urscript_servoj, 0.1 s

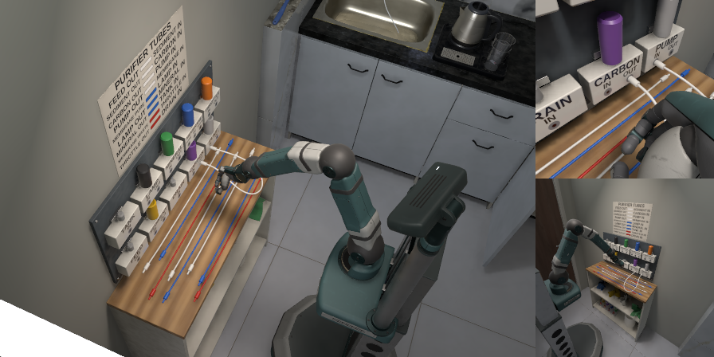R joints 11 22 116 8 66, 616 -74 980, 35 49 -80, 45 -84 -32, 4, tips 18 33 107, 18 61 108, 7 43 74. Torso joints 625. Base. Camera 115 889 2517, 18 -57 -80, -92 -38 6
servoj([0.1986, 0.3794, 2.0172, 0.1480, 1.1528])
rq_move(244)
set_thumb([0.018, 0.033, 0.107])
set_index([0.018, 0.061, 0.108])
set_middle([0.007, 0.043, 0.074])
set_torso([0.625])
set_base([0.000, 0.000, 0.0000])

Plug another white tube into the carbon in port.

servoj([0.0777, 0.3598, 2.0728, 0.0586, 1.0457])
rq_move(243)
set_thumb([0.018, 0.033, 0.106])
set_index([0.018, 0.060, 0.108])
set_base([0.000, 0.000, 0.0006])
